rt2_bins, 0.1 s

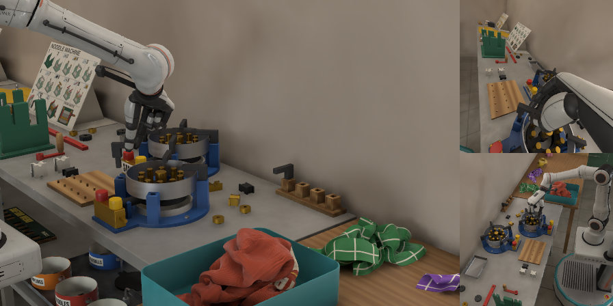R 510 -2 984, -15 27 -95, 76 65 7, 8, tips 21 52 176, 33 82 178, 8 81 177, -14 61 79, -31 59 72. Base. Camera -455 -1437 1513, 64 70 -31, 74 -68 -1

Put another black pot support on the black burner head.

0 128 128 125 129 130 130 255 128 128 128 128 128 128 128 128 128 128 128 128 128 128 128 128 128 128
